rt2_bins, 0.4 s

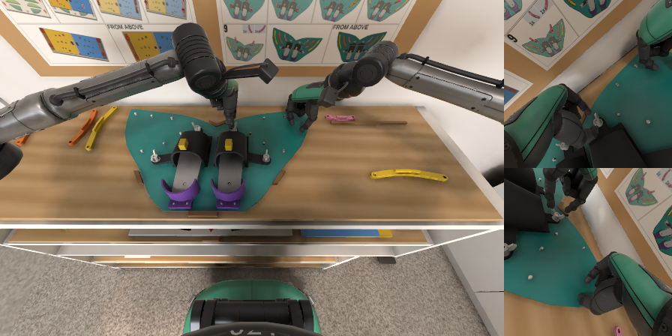R 565 -127 31, 0 0 -100, 72 70 1, 10, tips 15 29 124, 15 64 125, 7 44 74, -10 40 66, -22 39 59. L 550 51 62, -1 -2 -100, -100 7 1, 12, tips 15 -28 124, 15 -66 126, 6 -43 74, -10 -40 66, -21 -39 60. Base. Head 0 43. Camera 173 0 384, 57 0 -82, 0 -100 0

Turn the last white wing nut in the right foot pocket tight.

0 128 128 128 128 128 128 223 128 128 128 128 128 128 128 128 128 128 128 128 128 128 128 128 128 114 133 155 160 223 128 128 128 128 128 128 128 128 128 128 128 128 128 128 128 128 128 128 128 128
